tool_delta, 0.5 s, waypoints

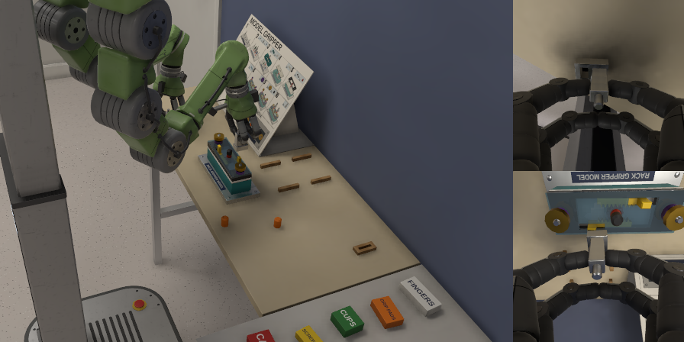R 38 904 1338, 19 98 9, -43 0 90, 9, tips 18 -13 131, 18 12 131, -18 6 128, -18 -6 128. L -208 1017 1573, -10 98 -19, 88 0 -47, 11, tips 18 13 130, 18 -13 131, -18 -6 128, -18 6 128. Base. Camera 1050, 5 60 80, 100 -8 0

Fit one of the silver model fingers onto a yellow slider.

R515493509501500502491t500505498i499492496m500497499r500503498 L500500500500500500489t500493496i500512494m500505497r500495497 B500500500
